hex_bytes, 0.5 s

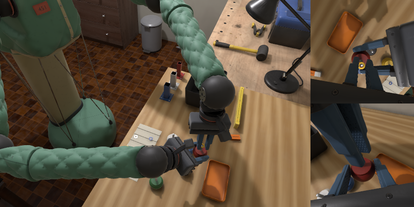R 149 659 362, 76 50 42, 49 -1 -87, 48. L 153 612 358, -3 99 -17, -100 -3 2, 15. Camera 779, 0 75 66, 100 0 0

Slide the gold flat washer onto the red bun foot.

8057F87F67FF800800A1C7FD8048317F97FA800EB9
